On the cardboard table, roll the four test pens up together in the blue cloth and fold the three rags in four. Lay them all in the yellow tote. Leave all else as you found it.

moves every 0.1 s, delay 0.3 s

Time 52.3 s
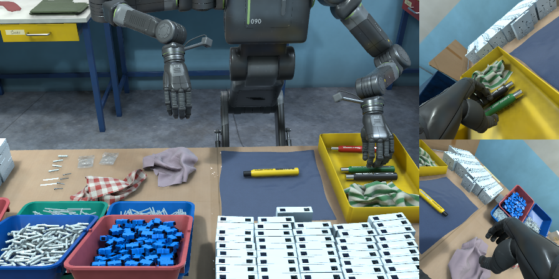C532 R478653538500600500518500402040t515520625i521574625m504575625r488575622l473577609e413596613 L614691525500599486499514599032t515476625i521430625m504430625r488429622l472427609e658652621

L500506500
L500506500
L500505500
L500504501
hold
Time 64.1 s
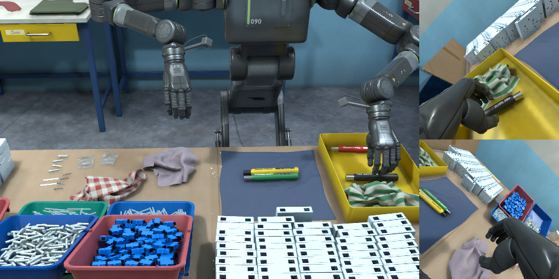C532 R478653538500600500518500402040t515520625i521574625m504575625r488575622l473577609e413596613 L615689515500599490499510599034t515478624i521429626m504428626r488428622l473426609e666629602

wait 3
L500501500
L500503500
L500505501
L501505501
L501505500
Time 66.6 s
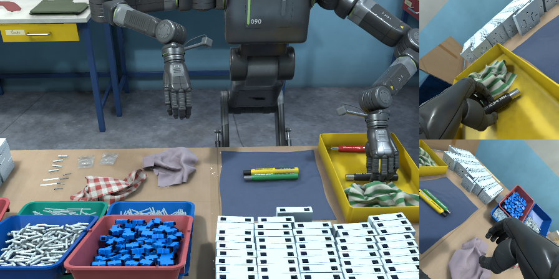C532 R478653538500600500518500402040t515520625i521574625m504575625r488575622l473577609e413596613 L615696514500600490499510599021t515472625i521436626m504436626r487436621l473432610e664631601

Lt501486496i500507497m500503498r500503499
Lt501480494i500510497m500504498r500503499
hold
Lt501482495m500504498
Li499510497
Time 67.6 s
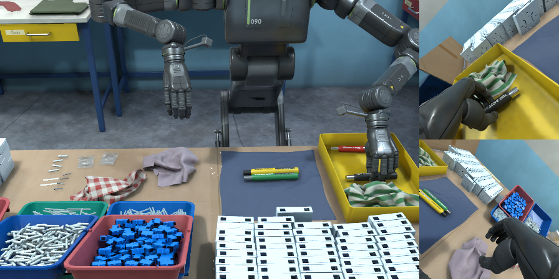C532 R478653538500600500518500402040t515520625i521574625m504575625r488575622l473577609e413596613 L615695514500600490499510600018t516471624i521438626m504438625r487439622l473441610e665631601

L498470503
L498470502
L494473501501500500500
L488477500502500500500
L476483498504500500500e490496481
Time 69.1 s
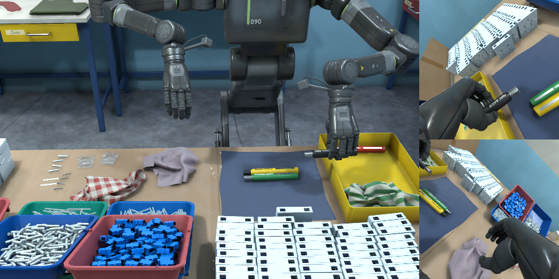C532 R477653538500600500518500402040t515520625i521574625m504575625r488575622l473577609e413596613 L577674511500599517498483599018t516471624i521438626m504438625r487439622l473441610e640627575

L457511493513500501500e447497483
L459512493513500501500t499483495i500511497m501504499
L459514493513501500500
L464515494511500500500
L474518497508500501500
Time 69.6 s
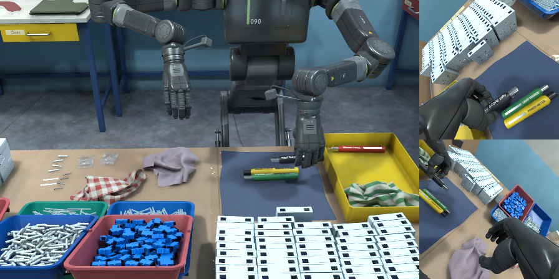C532 R477653538500600500518500402040t515520625i521574625m504575625r488575622l473577609e413596613 L554678508499592538498462592018t516471624i521438626m504437625r487439622l473441610e613625565

L486522499504500501500e471497500
L496526500e483498500
L501520499e490500501
L502510500e495502500
hold
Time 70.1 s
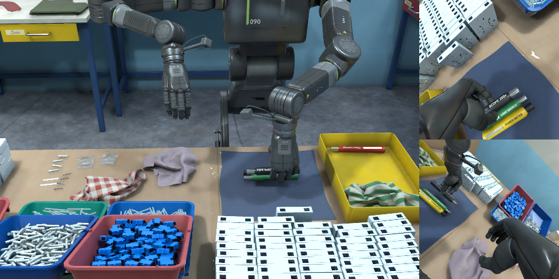C532 R477653538500600500518500402040t515520625i521574625m504575625r488575622l473577609e413596613 L541689507500586550499450586018t516471624i521438626m504437626r487439622l473441610e592623564

hold
hold
hold
L501499501500499500500
L501500502
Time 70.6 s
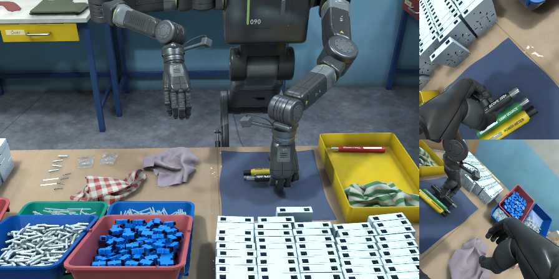C532 R477653538500600500518500402040t515520625i521574625m504575625r488575622l473577609e413596613 L542692506499587550499450587018t516471624i521438626m504437626r487439622l473441610e592624564

L501502502501500500500
L501504502502500500500e492496500
L500504502502500500500e491495499
L501504501501500500500
L502504501501500500500
L501503501501500500500
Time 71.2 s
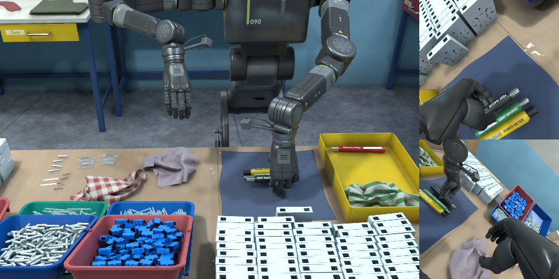C532 R477653538500600500518500402040t515520625i521574625m504575625r488575622l473577609e413596613 L542693507499586552498448586018t516471624i521438626m504437626r487439622l473441610e590623564

L500501502501500500500
hold
hold
L502498501
hold
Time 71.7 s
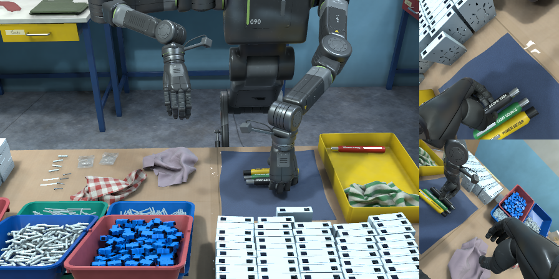C532 R477653538500600500518500402040t515520625i521574625m504575625r488575622l473577609e413596613 L542695507499585553498447585018t516471624i521438626m504437626r487439622l473441610e587623565

hold
hold
Li499512496r501503499
hold
L501498501
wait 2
L501498502t499491498i500506498m500502499r500502499
L501497503t500499500i500501500m500501500r500501500
L501497504t500501500i500499500m500499500r500499500l500499500
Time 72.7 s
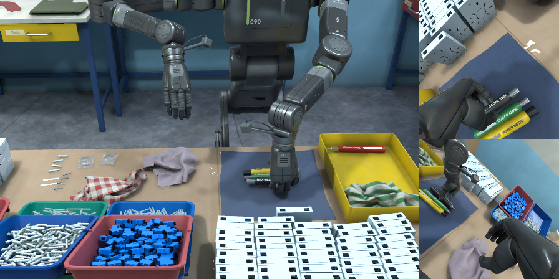C532 R477653538500600500518500402040t515520625i521574625m504575625r488575622l473577609e413596613 L542695507499585553498447585018t516471624i521438626m504437626r488439622l473441610e588623565

L501497505t500499500
L501497504t500500499i500499500m500499500r500499500l500498500
L501497503t500501500i500499500m500498500r500498500l500498500
Lt500507500i500492500m500493500r500491500l500492500
L501498502t499506500m500493500r500491500l500491500
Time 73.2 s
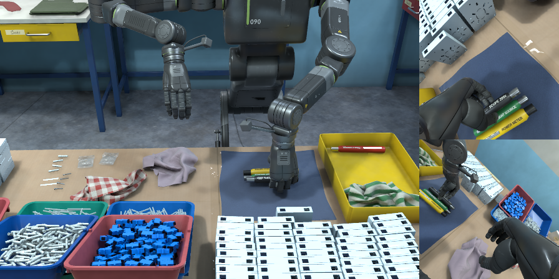C532 R477653538500600500518500402040t515520625i521574625m504575625r488575622l473577609e413596613 L542694509499585553498447585021t516472625i521436626m504436626r488438622l472440610e591623564

Ll501491500
Ll500493500
hold
hold
Lt500499500
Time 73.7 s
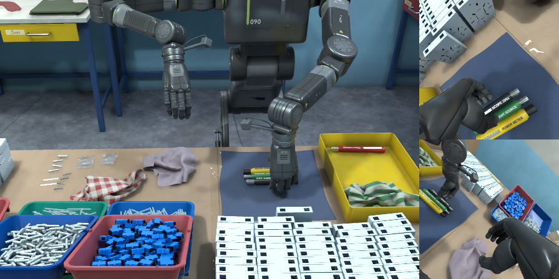C532 R477653538500600500518500402040t515520625i521574625m504575625r488575622l473577609e413596613 L542694509499585553498447585035t515478624i521428626m504429626r488428622l473428610e591623564

L501491501498500500500
L502477502495500500500
L506467503492500500500
L509465505491500500500
L516471509493500500500e537490498
L526477513496501500500e542492502
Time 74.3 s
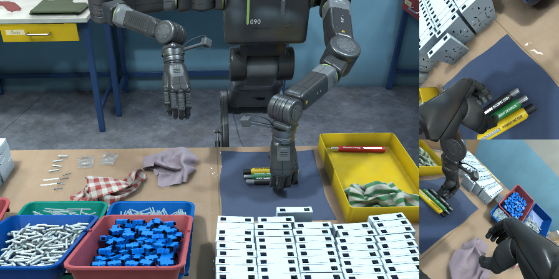C532 R477653538500600500518500402040t515520625i521574625m504575625r488575622l473577609e413596613 L542688509500587549498451587034t515477624i521428626m504429626r488428622l472426610e599622563

L535485517498500500500e546496506
L540488520498500501500e548498510
L543490521
L543489521499500500500
L543490522499500500500
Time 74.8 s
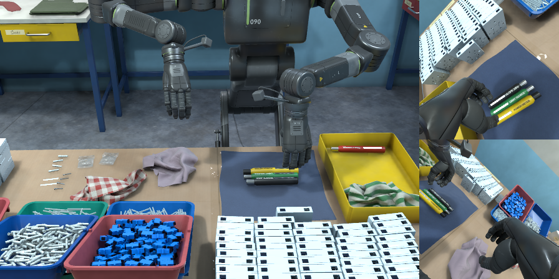C532 R477653538500600500518500402040t515520625i521574625m504575625r488575622l473577609e413596613 L554677514500592540498460592034t515477624i521428626m504429626r488428622l472426610e622619564

L542491522499500500500
L542495522499500500500
L542498523e538495524
L542500524e538494527
L542500524e536494529
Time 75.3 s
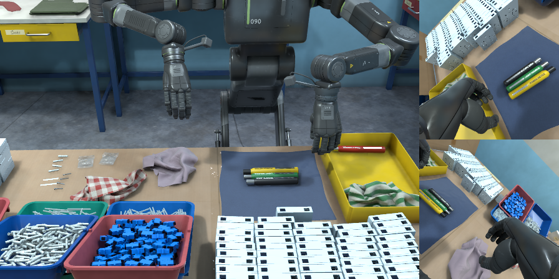C532 R477653538500600500518500402040t515520625i521574625m504575625r488575622l473577609e413596613 L576672525499593537498463593034t515477624i521428626m504429626r488428622l472426610e645618574

L541501524e534494532
L542501524
L542501524
L541502524
L533506520
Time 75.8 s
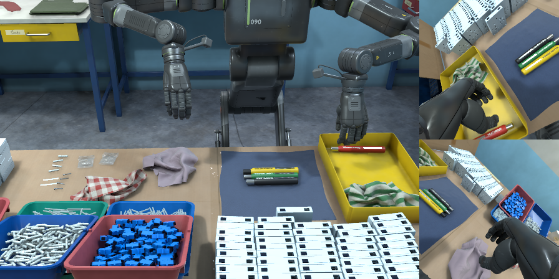C532 R477653538500600500518500402040t515520625i521574625m504575625r488575622l473577609e413596613 L600673537499593537499463593034t515477624i521428626m504429626r488428622l472426610e664615590

L524515515
L513524509
L506530505
L502526503
L500514501
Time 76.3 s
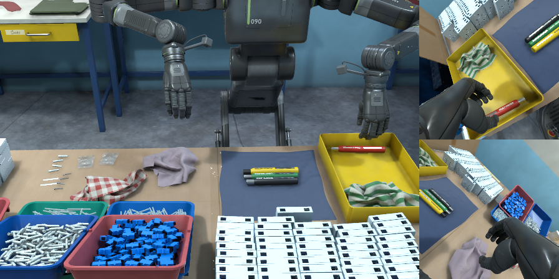C532 R478653538500600500518500402040t515520625i521574625m504575625r488575622l473577609e413596613 L614677546499593537499463593034t515477624i521428626m504429626r488428622l472426610e673613603

hold
hold
hold
hold
hold
